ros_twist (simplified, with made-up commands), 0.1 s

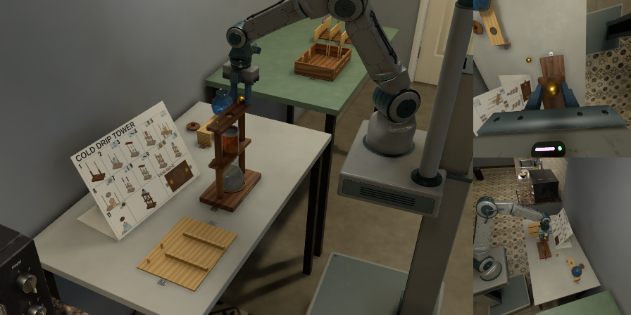R 539 95 321, 0 0 -100, -99 14 0, 37. Base. Camera -68 1550 1167, 33 -76 -56, -92 -39 -1

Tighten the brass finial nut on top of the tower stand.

twist: {linear: {x: 0.000, y: 0.008, z: -0.006}, angular: {x: -0.01, y: 0.00, z: 2.04}}
gripper: {position: 0.037}
cmd_vel: {linear: {x: 0.000, y: 0.000}, angular: {z: 0.00}}
